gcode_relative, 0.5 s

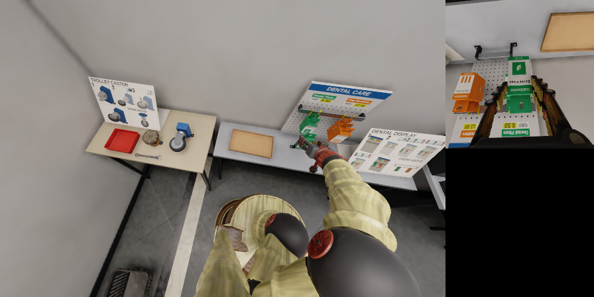R 491 -154 251, 74 -1 -67, 1 100 0, 55. Base. Camera 32 205 943, 42 9 -90, 21 -98 0

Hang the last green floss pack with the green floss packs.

G91 G1 X38.7 Y-27.3 Z-1.4 A-0.1 B-2.7 C1.5 S53.8
